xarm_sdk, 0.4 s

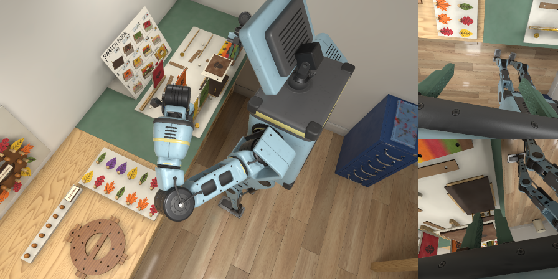R 424 -353 943, -9 56 -83, -99 -16 0, 21. L 283 320 1229, 0 0 -100, 0 -100 0, 110. Base. Camera -29 696 2120, 21 -41 -89, -83 -55 6
right.set_servo_cartesian([423.8, -353.0, 942.9, 179.7, 34.4, -81.1])
right.set_gripper_position(162)
left.set_servo_cartesian([282.5, 319.6, 1228.8, 179.9, 0.2, 0.0])
left.set_gripper_position(850)
base.move(0.0, 0.0, 0.0)

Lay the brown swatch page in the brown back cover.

right.set_servo_cartesian([422.1, -340.7, 885.0, 180.0, 34.8, -81.5])
right.set_gripper_position(5)
left.set_servo_cartesian([282.4, 319.6, 1228.5, 179.9, 0.3, 0.0])
base.move(0.0, 0.1, 0.0)
